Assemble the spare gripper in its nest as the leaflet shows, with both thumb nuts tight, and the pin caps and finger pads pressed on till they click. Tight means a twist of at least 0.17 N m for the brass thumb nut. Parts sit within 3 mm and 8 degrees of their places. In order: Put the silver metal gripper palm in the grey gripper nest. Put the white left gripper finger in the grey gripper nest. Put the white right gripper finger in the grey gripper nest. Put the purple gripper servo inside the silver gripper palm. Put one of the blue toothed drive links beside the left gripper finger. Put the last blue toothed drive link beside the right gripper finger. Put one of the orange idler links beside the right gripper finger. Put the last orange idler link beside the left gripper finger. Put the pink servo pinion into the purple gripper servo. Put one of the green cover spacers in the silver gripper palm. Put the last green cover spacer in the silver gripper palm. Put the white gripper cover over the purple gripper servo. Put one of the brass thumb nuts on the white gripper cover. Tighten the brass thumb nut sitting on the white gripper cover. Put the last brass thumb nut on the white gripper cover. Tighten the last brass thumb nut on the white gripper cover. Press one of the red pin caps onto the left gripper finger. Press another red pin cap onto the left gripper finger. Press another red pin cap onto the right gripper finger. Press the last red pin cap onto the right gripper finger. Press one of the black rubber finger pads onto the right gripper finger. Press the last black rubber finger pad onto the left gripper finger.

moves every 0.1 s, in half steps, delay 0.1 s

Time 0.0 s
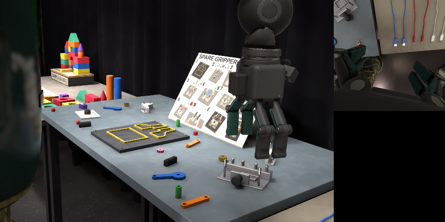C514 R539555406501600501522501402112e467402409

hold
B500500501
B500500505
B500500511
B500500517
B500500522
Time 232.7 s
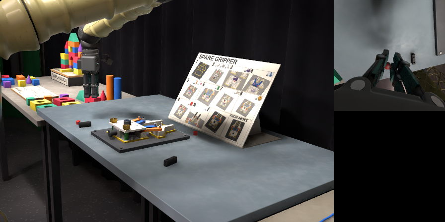C514 R430575605499600502497502400015e497478513

R600500433498504498500e543502400
R602502433498506500500e539504397
R602502433e533506398
R601500435500504500500e529508396
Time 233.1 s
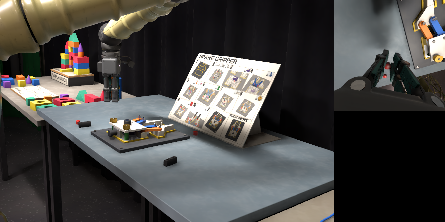C514 R452575591500600502494502400015e507479490

R599498435500504498500e522508400
R593500438498504498500e516508409
R583508444498504500500e512512421
R564520459e510518443
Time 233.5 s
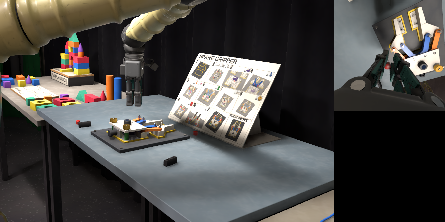C514 R474575576500600502491502400015e512481468

R544528471e508520465
R521528486
R505520497500502498500
R498510502
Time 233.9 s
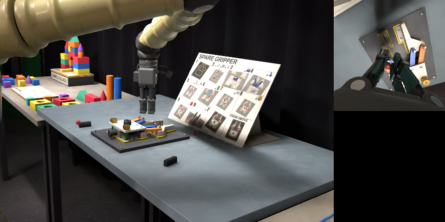C514 R484581569499600501490501401015e514485459

hold
hold
R500500500
hold
R500500502
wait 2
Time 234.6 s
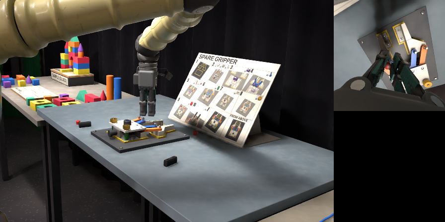C514 R484582570500600502489502401015e514485459

hold
R498502500
R498504498498500500500
R498506498
R500508498
R500508500
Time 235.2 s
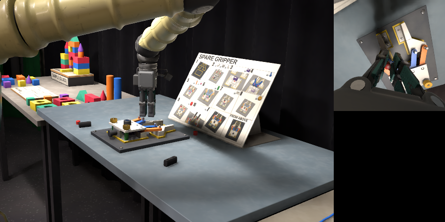C514 R484583569500600501489501401015e514485460

R500508500
R498508500
R498510500
R498510500
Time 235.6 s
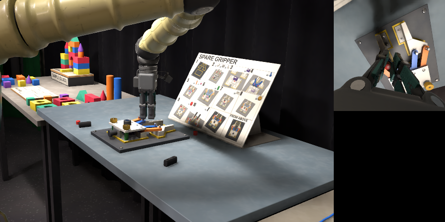C514 R484585569500600501489501401015e515486460

R500508502
R500508502e502510502
R500510500e502512500
R500512500
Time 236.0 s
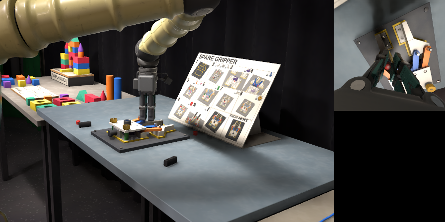C514 R484586569500600501489501401015e515487461

hold
hold
R500506500
R500502500500500500510
R498502500500500500504
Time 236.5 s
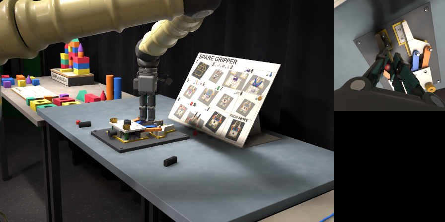C514 R484587569500600501489501401015e515487460

R498500500
R500484502
R497466504500498500500
R480448509500488500500e496480499
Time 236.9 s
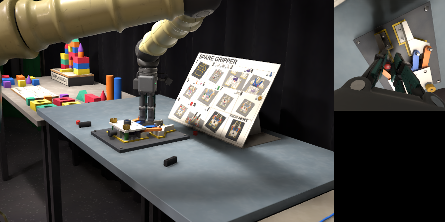C514 R484586569500600501489501401019e515487460

R457442514500476498503e494478513
R424458527498456498500e490476545
R397480540498440500505e489484573
R386494546498432500500e486492589
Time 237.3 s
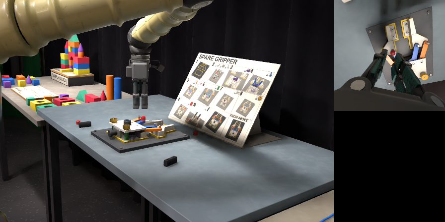C514 R475575572500600501508501400022e513482464

R382500544500430500500e484496591
R385500542500432502500e479500594
R384500544500432502505e474502599
R382502546500430500500e469504602
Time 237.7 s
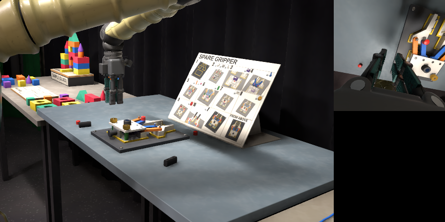C514 R450574582500600500557500418025e509480484

R384504544500432500500e465508601
R397520538502440500500e467518592
R415540531502450502500e471530580
R448556519500468502500e484536556
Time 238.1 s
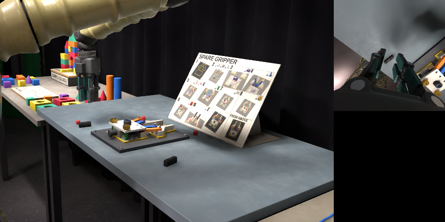C514 R425576591501600500589499455030e501482506

R476558508500486500500e494536533
R494544501
R500526500502500502500
R500512500
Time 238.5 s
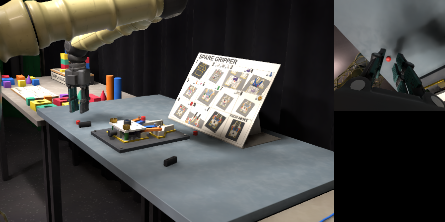C514 R418588594501600500595499469030e499489516

hold
R500500500
hold
hold
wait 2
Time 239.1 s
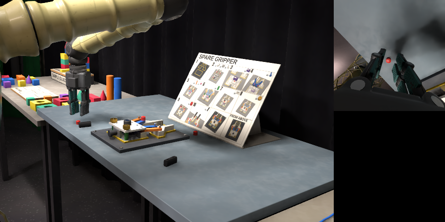C514 R418589594500600500595500469030e499490516

R500510500
R502522500500500498500
R502532500
R500534500e503522505
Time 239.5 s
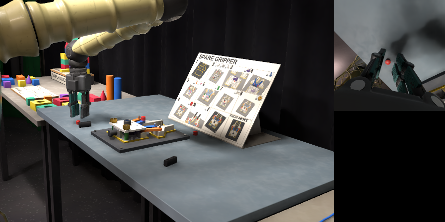C514 R418593594500600500595500469030e499491516

R500528498e504522503
R500518498e502514502
R500508500
hold
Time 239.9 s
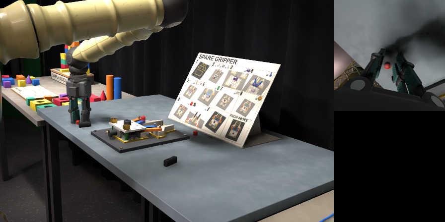C514 R418598594501600500595500469030e499495518

hold
R500498500500502500492
hold
R498500500500500500500
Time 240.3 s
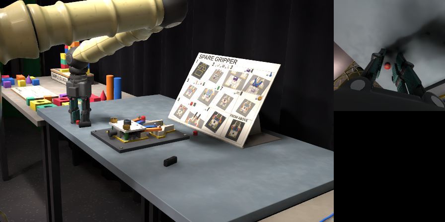C514 R418598594501600500595500469029e499495518

hold
R500500500500500500478
hold
hold
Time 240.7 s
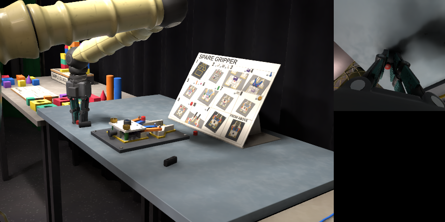C514 R418598594501600500595500469015e499495518

hold
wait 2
R500486500
R500468500
R500440500e501466486
